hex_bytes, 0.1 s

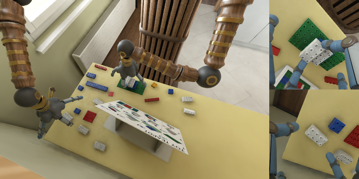R -425 744 202, 0 100 0, 79 0 -61, 105, tips 0 -62 179, 145 0 158, 0 63 178, -146 0 157. L -47 734 449, -1 100 -1, 36 1 93, 56, tips 0 37 178, 116 0 177, 0 -39 178, -119 0 176. Base. Camera 1493, 0 89 46, 100 0 0

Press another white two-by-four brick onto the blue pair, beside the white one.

8008008008008008007528008008008008008008008008008008008007FA805826800800800C99800800800800800800800800800800800800800800800
